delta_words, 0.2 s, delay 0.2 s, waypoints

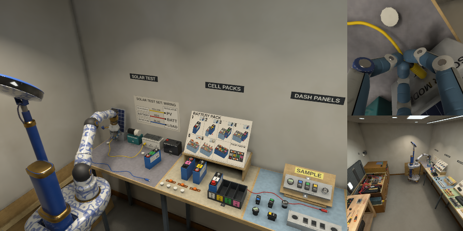R -571 1070 1816, -16 98 11, 21 -8 98, 2, tips 0 -11 146, 11 -1 145, -5 0 142. Base. Camera 1114, -2 44 90, 100 6 0

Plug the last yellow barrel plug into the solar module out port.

R left 1 near 2 tipaway 0 close 2t500507496i490501496m503501499 B500501500
